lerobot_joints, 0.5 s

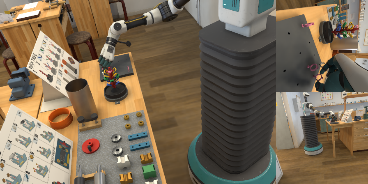R joints 11 50 77 85 -51 -102, 512 -515 892, 58 -26 -77, 41 91 0, 12, tips 15 28 124, 15 65 125, 7 44 74, -10 40 66, -21 39 59. Torso joints 413. Base. Camera 911 726 1657, -34 -72 -60, -83 53 -16
{"j1.pos": 10.5, "j2.pos": 50.1, "j3.pos": 76.9, "j4.pos": 84.9, "j5.pos": -51.3, "j6.pos": -102.4, "grip.pos": 12, "thumb_x.pos": 14.9, "thumb_y.pos": 28.1, "thumb_z.pos": 124.1, "index_x.pos": 15.0, "index_y.pos": 65.4, "index_z.pos": 124.8, "middle_x.pos": 6.6, "middle_y.pos": 43.9, "middle_z.pos": 73.8, "ring_x.pos": -9.5, "ring_y.pos": 40.0, "ring_z.pos": 65.9, "little_x.pos": -21.0, "little_y.pos": 39.4, "little_z.pos": 59.5, "t1.pos": 413.4, "forward.pos": 0.0, "left.pos": 0.0, "turn_left.pos": 0.0}

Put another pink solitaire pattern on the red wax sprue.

{"j1.pos": 10.7, "j2.pos": 49.7, "j3.pos": 76.4, "j4.pos": 84.8, "j5.pos": -51.3, "j6.pos": -102.8, "grip.pos": 0, "thumb_x.pos": 16.0, "thumb_y.pos": 37.7, "thumb_z.pos": 121.8, "index_x.pos": 16.3, "index_y.pos": 57.3, "index_z.pos": 122.6, "middle_x.pos": 6.5, "middle_y.pos": 43.9, "middle_z.pos": 69.4, "ring_x.pos": -9.7, "ring_y.pos": 39.9, "ring_z.pos": 61.6, "little_x.pos": -20.2, "little_y.pos": 39.2, "little_z.pos": 55.2, "t1.pos": 413.4, "forward.pos": -0.1, "left.pos": -0.1, "turn_left.pos": 0.0}
